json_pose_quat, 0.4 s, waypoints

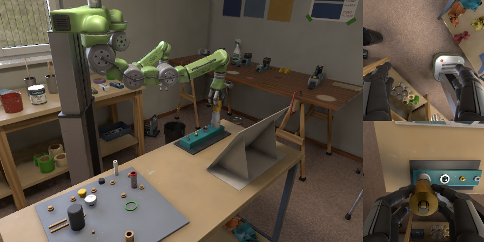R 650 10 195, 0 0 -100, -72 -69 0, 30, tips 19 -23 145, 18 23 145, -18 20 145, -18 -20 145. L 346 402 167, 0 0 -100, 0 -100 0, 126, tips 18 74 147, 18 -74 147, -18 -74 147, -18 74 147. Base. Camera 377 -1351 751, 5 90 -44, 100 -4 2
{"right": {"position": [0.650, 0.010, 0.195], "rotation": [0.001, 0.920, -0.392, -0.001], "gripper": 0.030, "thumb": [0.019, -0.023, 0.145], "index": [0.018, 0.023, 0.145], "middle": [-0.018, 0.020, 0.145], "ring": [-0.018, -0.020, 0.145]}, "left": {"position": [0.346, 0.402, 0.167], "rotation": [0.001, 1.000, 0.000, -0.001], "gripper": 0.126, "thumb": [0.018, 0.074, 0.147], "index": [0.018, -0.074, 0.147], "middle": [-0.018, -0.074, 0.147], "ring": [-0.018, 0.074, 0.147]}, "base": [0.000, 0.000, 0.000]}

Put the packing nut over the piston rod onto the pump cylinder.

{"right": {"position": [0.651, 0.011, 0.196], "rotation": [0.001, 0.663, -0.748, -0.003], "gripper": 0.015, "thumb": [0.017, -0.004, 0.137], "index": [0.021, -0.004, 0.134], "middle": [-0.015, -0.002, 0.136], "ring": [-0.015, 0.002, 0.137]}, "left": {"position": [0.345, 0.402, 0.167]}}
